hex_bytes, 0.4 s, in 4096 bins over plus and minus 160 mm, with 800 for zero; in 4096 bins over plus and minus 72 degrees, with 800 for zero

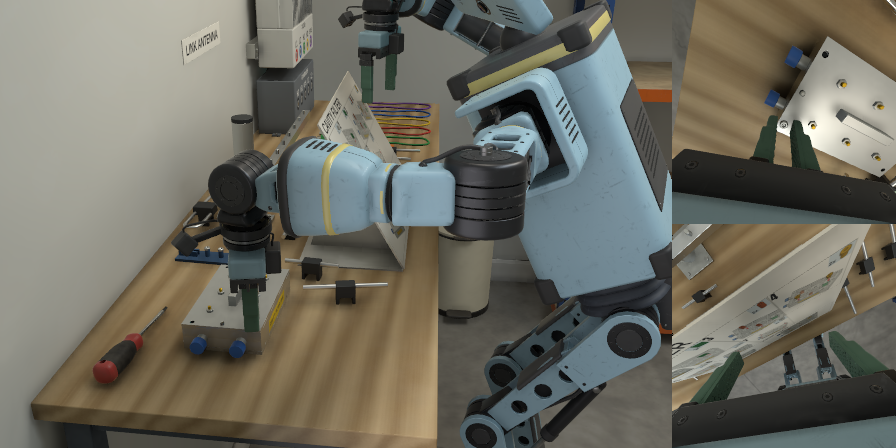R 85 334 1401, 0 100 0, 43 0 90, 110. L -124 531 856, 0 100 0, -10 0 99, 18. Base. Camera 1468, 0 41 91, 100 1 0

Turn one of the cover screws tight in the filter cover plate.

8008008008008008000008007FF7E680580425CD63800800800
